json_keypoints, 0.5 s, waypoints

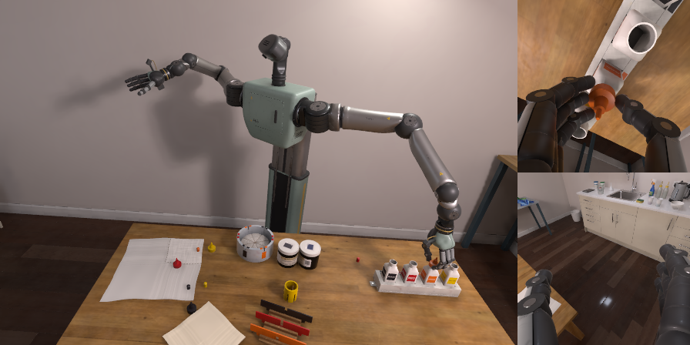R 436 -557 609, 92 -22 -34, -22 -97 3, 126, tips 0 -75 145, 23 74 147, 0 74 147, -23 74 147. L 63 824 145, 3 9 -100, -46 -88 -10, 30, tips 0 22 145, 23 -19 146, 0 -25 147, -23 -18 146. Base. Camera 1212 829 1007, -69 -54 -49, -64 77 5
{"right": {"points": [325.8, -531.1, 649.4, 451.9, -486.0, 607.0, 419.6, -628.4, 611.3], "thumb": [0.0, -75.3, 145.1], "index": [23.0, 73.6, 146.7], "middle": [0.0, 73.6, 146.7], "ring": [-23.0, 73.6, 146.7]}, "left": {"points": [59.4, 812.5, 264.8, 51.4, 801.7, 143.0, 74.6, 845.9, 147.8], "thumb": [0.0, 22.4, 144.9], "index": [23.0, -19.0, 146.0], "middle": [0.0, -25.5, 147.1], "ring": [-23.0, -17.8, 145.8]}, "base": [0.0, 0.0, 0.000]}

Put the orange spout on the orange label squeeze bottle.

{"right": {"points": [325.7, -531.1, 649.4, 451.9, -486.0, 607.1, 419.6, -628.4, 611.3]}, "left": {"points": [51.6, 820.9, 263.9, 44.6, 820.9, 142.8, 78.6, 830.2, 146.0], "thumb": [0.0, 17.3, 143.9], "index": [23.0, -18.5, 145.9], "middle": [0.0, -16.6, 145.0], "ring": [-23.0, -17.4, 145.7]}, "base": [-0.1, -0.1, 0.000]}
